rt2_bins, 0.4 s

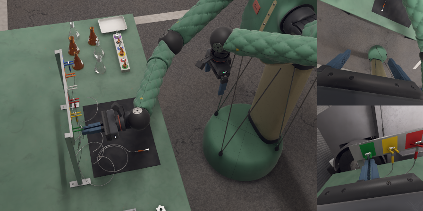R 1051 309 328, 99 -11 -7, -11 -99 0, 4. L 548 336 462, 0 0 -100, 0 -100 0, 110. Camera 1118 1197 1631, -23 -56 -80, -94 34 3

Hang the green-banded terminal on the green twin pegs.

0 138 127 125 128 128 128 189 128 128 128 128 128 128 0
